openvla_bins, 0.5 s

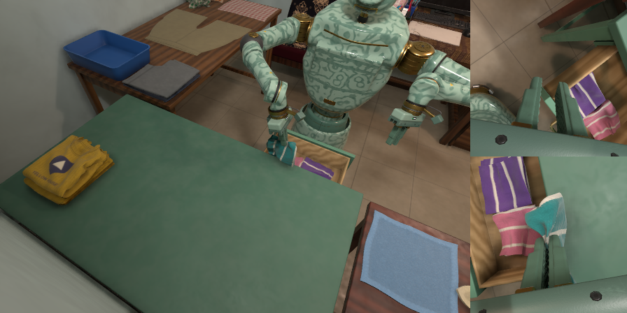R 185 -56 953, 26 74 62, -49 66 -58, 4. L 587 -57 947, -20 83 53, -93 1 -36, 18. Base. Camera 1541, 3 -64 -77

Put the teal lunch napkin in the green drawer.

126 133 130 128 128 128 13 128 128 128 128 128 128 41 128 128 128
